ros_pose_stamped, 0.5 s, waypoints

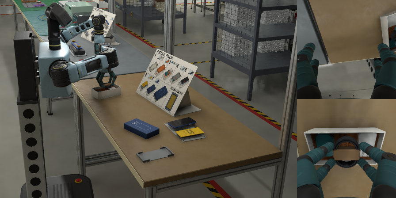R 342 182 73, 1 0 -100, 93 36 1, 45, tips 19 -30 131, 19 31 131, -19 31 131, -19 -31 131. L 330 387 197, 0 0 -100, 0 -100 0, 112, tips 19 66 131, 19 -66 131, -19 -66 131, -19 66 131. Base. Camera 41 -2232 962, 21 90 -38, 97 -22 1
right_pose: {position: {x: 0.3424, y: 0.1815, z: 0.0729}, orientation: {x: 0.564, y: 0.826, z: 0.004, w: 0.002}}
right_gripper: {position: 0.0448}
right_thumb: {thumb_x: 0.0187, thumb_y: -0.0302, thumb_z: 0.1309}
right_index: {index_x: 0.0186, index_y: 0.0309, index_z: 0.1309}
right_middle: {middle_x: -0.0186, middle_y: 0.0311, middle_z: 0.1309}
right_ring: {ring_x: -0.0186, ring_y: -0.0308, ring_z: 0.1309}
left_pose: {position: {x: 0.3302, y: 0.3870, z: 0.1975}, orientation: {x: 1.000, y: 0.000, z: -0.001, w: 0.001}}
left_gripper: {position: 0.1117}
left_thumb: {thumb_x: 0.0186, thumb_y: 0.0660, thumb_z: 0.1311}
left_index: {index_x: 0.0186, index_y: -0.0661, index_z: 0.1310}
left_middle: {middle_x: -0.0186, middle_y: -0.0661, middle_z: 0.1310}
left_ring: {ring_x: -0.0186, ring_y: 0.0661, ring_z: 0.1311}
base: {forward: 0.0000, left: 0.0000, turn_left: 0.000}

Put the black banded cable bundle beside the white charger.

right_pose: {position: {x: 0.3420, y: 0.1812, z: 0.0433}, orientation: {x: 0.564, y: 0.826, z: 0.009, w: 0.001}}
right_gripper: {position: 0.0299}
right_thumb: {thumb_x: 0.0186, thumb_y: -0.0240, thumb_z: 0.1300}
right_index: {index_x: 0.0186, index_y: 0.0228, index_z: 0.1295}
right_middle: {middle_x: -0.0186, middle_y: 0.0204, middle_z: 0.1290}
right_ring: {ring_x: -0.0186, ring_y: -0.0204, ring_z: 0.1290}
left_pose: {position: {x: 0.3303, y: 0.3871, z: 0.1974}, orientation: {x: 1.000, y: 0.000, z: -0.001, w: 0.000}}
base: {forward: 0.0001, left: 0.0001, turn_left: -0.001}
